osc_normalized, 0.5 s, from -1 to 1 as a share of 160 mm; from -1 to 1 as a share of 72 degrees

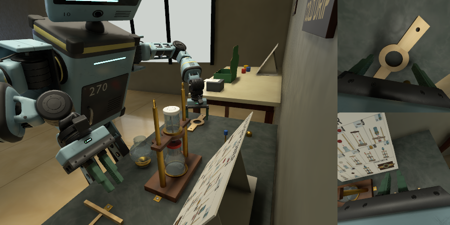R 471 -344 221, 64 1 -77, 0 -100 -1, 18. L 363 406 34, 1 0 -100, -92 -40 -1, 105. Base. Camera 760 -548 519, -49 78 -39, 86 50 -7

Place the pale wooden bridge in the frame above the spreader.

[0.000, 0.000, 0.000, 0.000, 0.000, 0.000, 0.68, 0.001, -0.003, -0.130, 0.000, 0.000, 0.000, -0.91, 0.000, 0.000, 0.000]
